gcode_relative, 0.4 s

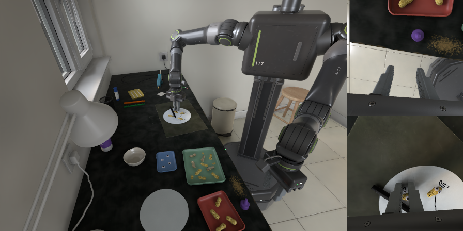R 194 -485 14, 1 0 -100, 11 99 0, 10. L 638 54 103, 6 -3 -100, -76 -65 -2, 39. Camera 1056 -58 632, -73 -38 -57, -43 90 -5

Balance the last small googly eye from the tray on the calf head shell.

T1 G91 G1 X0.5 Y0.3 Z0.0 A0.0 B0.0 C0.0 S7.1
